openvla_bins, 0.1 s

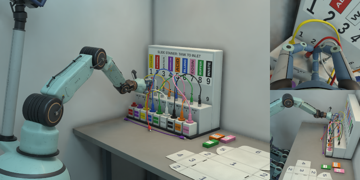R 96 -25 2067, 68 0 73, 72 15 -68, 2, tips 0 -13 132, 2 3 133, -8 6 132. Base. Camera 610, 0 -98 -21

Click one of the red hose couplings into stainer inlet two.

128 130 129 121 127 134 9 128 128 128 127 128 127 128 128 127 128 128 128
